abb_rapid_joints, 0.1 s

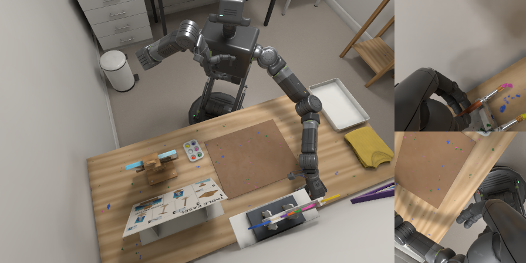R joints 116 15 -50 87 -55 99 -31, 337 75 460, -45 84 -30, 27 -19 -94, 72, tips 15 3 124, 24 90 126, 6 90 125, -10 41 66, -21 40 59. L joints 62 59 -45 64 32 -61 50, 609 630 37, 10 16 -98, -69 -70 -19, 4, tips 15 -37 124, 24 -55 125, 6 -56 125, -10 -43 56, -22 -42 51. Torso joints 199. Base. Camera 955 176 1145, -40 -16 -90, -35 94 -1
T_ROB_R: MoveAbsJ [116.4,15.0,-50.4,86.6,-55.3,99.1,-30.6], vmax, fine, tool0;
T_ROB_R: g_MoveTo 72.5;
T_ROB_R: Set_thumb [15.0,2.8,124.4];
T_ROB_R: Set_index [24.0,90.1,125.9];
T_ROB_R: Set_middle [6.2,90.4,125.4];
T_ROB_R: Set_ring [-9.9,40.7,66.0];
T_ROB_R: Set_little [-21.2,39.6,59.3];
T_ROB_L: MoveAbsJ [62.1,59.4,-44.5,63.8,32.2,-60.8,49.6], vmax, fine, tool0;
T_ROB_L: g_MoveTo 4.0;
T_ROB_L: Set_thumb [15.4,-36.5,123.9];
T_ROB_L: Set_index [24.3,-55.5,125.4];
T_ROB_L: Set_middle [5.7,-55.6,125.0];
T_ROB_L: Set_ring [-9.9,-43.0,56.1];
T_ROB_L: Set_little [-21.9,-41.6,50.5];
Set_torso [198.8];
Set_base [0.0,0.0,0.0];

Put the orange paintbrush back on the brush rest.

T_ROB_R: MoveAbsJ [116.3,15.0,-50.5,86.7,-55.4,99.0,-30.6], vmax, fine, tool0;
T_ROB_R: g_MoveTo 72.7;
T_ROB_R: Set_thumb [15.1,2.2,124.4];
T_ROB_R: Set_index [24.0,90.0,125.9];
T_ROB_R: Set_middle [6.1,90.6,125.4];
T_ROB_R: Set_little [-20.9,39.6,59.4];
T_ROB_L: MoveAbsJ [62.1,59.7,-46.4,63.6,32.3,-59.4,51.0], vmax, fine, tool0;
T_ROB_L: g_MoveTo 0.0;
T_ROB_L: Set_thumb [16.0,-45.5,121.0];
T_ROB_L: Set_index [23.1,-51.4,124.4];
T_ROB_L: Set_middle [5.5,-52.1,123.5];
T_ROB_L: Set_ring [-10.0,-43.2,56.1];
T_ROB_L: Set_little [-21.6,-41.6,50.4];
Set_base [0.0,0.1,0.0];
